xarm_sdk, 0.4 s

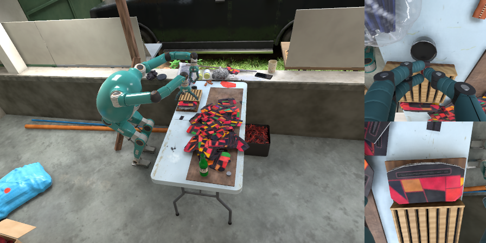R 591 17 100, -1 0 -100, -100 -2 1, 126, tips 0 -94 133, 12 93 134, -12 93 134. L 595 322 92, 1 -34 -94, 100 2 1, 0, tips 0 6 144, 12 -9 146, -12 -9 146. Base. Camera 1077 -1576 1312, -25 71 -66, 97 23 -11
right.set_servo_cartesian([590.9, 17.4, 99.8, 179.7, 0.0, -88.6])
right.set_gripper_position(850)
right.move_thumb(0.0, -93.6, 132.7)
right.move_index(11.5, 92.9, 134.5)
right.move_middle(-11.5, 93.1, 134.2)
left.set_servo_cartesian([594.6, 321.9, 92.1, 179.7, 19.9, 90.8])
left.set_gripper_position(0)
left.move_thumb(0.0, 5.8, 144.4)
left.move_index(11.5, -8.6, 146.0)
left.move_middle(-11.5, -8.8, 145.9)
base.move(0.0, 0.0, 0.0)

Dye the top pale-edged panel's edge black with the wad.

right.set_servo_cartesian([591.5, 14.8, 47.6, 180.2, 0.1, -87.4])
right.move_thumb(0.0, -93.9, 132.5)
right.move_index(11.5, 93.3, 134.1)
right.move_middle(-11.5, 92.7, 134.0)
left.set_servo_cartesian([594.8, 321.9, 91.7, 179.7, 19.9, 90.8])
left.set_gripper_position(4)
left.move_thumb(0.0, -17.1, 130.4)
left.move_index(11.5, 9.4, 136.9)
left.move_middle(-11.5, 9.3, 136.8)
base.move(-0.2, -0.1, 0.0)
